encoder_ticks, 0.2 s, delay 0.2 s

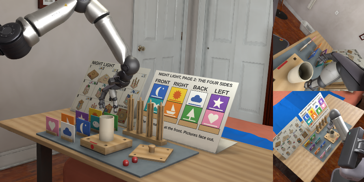R joints 136 33 -54 100 -126 69 20, 294 -425 161, -2 1 -100, 50 87 0, 68, tips 13 -1 104, 20 79 105, 5 79 105, -8 34 51. Torso joints 823. Base. Camera -1076 -964 526, 94 29 -20, 31 -95 4
3590,2420,1439,3184,616,2837,2277,68,13,-1,104,20,79,105,5,79,105,-8,34,51,823,0,0,2048

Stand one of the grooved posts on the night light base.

3502,2391,1532,2923,612,2939,2475,68,13,-1,105,20,80,105,6,80,105,-8,34,55,824,0,0,2048
